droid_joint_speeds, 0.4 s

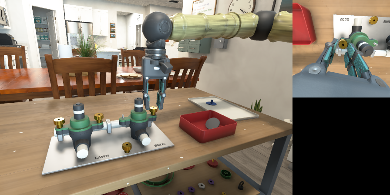R joints 99 20 84 106 98 85 -68, 639 111 920, 0 0 -100, 44 90 0, 31. Torso joints 567. Camera 221 424 1105, 79 -53 -31, -55 -83 4

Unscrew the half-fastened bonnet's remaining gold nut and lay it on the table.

[0.08, 0.03, -0.09, 0.07, 0.06, -0.08, 1.91, 0.72, 0.000]
